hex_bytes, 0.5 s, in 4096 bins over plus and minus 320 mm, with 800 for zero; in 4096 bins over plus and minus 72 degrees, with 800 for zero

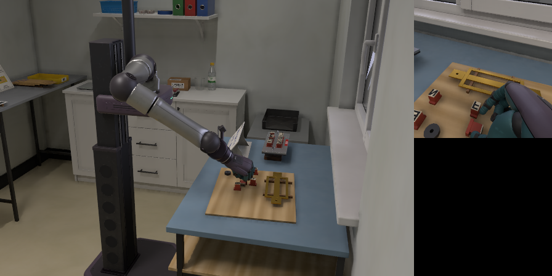R 148 696 1502, 11 86 49, 98 0 -21, 17, tips 15 24 124, 16 70 125, 6 43 74, -10 40 66, -21 39 59. Base. Camera 750, 0 34 94, 100 -1 0

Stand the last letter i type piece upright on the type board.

8047FF80E800800800D16800800800800800800800800800800800800800800800800800800
